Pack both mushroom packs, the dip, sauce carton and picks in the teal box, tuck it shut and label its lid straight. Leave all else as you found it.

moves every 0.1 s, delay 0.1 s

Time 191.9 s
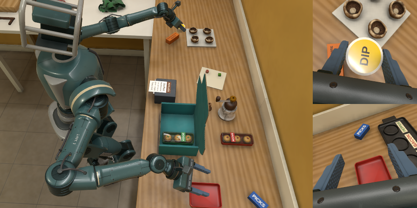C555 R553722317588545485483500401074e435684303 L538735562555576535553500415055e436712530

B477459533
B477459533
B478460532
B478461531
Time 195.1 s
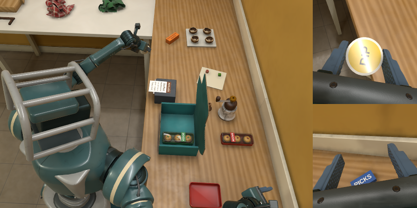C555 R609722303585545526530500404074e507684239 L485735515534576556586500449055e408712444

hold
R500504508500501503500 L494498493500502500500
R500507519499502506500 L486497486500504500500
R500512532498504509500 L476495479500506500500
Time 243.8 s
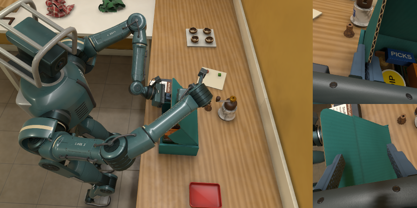C555 R531694395499581559600506494071e473665319 L529738423592538495494501400003e480676488

R481520502
R483524502
R486527501
R489528501e498506491
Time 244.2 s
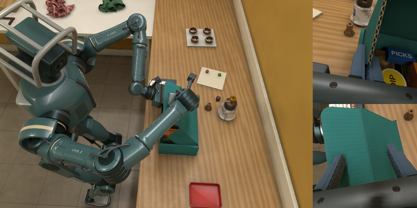C555 R524702396500580559600505493071e470668311 L529738423592538495494501400003e480676488

R494528500
R499528500
R505527500
R509523500
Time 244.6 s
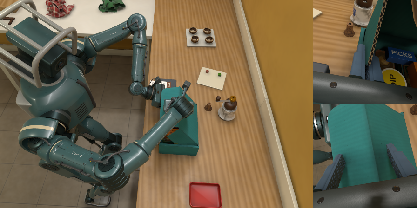C555 R523712396500580560600505493071e471671310 L529738423592538495494501400003e480676488

R510517499
R509515499
R506511499
R503507500499500501500
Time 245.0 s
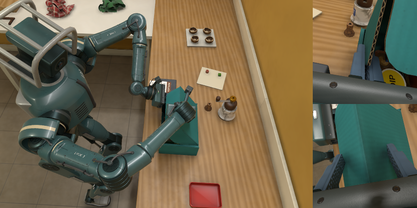C555 R527717395500580560600505493072e472674311 L529738423592538495494501400003e480676488

R501505500499500501497
R500504500499500501509
hold
hold
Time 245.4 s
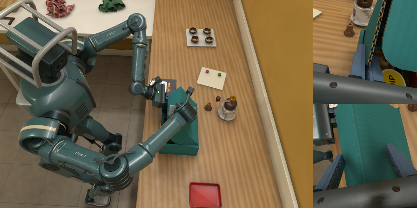C555 R527717395500581559600505493072e473674311 L529738423592538495494501400003e480676488

hold
L501499500501499499515
hold
hold
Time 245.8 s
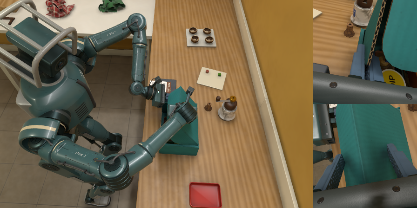C555 R527717395500581559600505493072e473674311 L530738423593537495495501400013e480676488

hold
L497502501500500502500
L493502501500500506500
L487501501501499510500
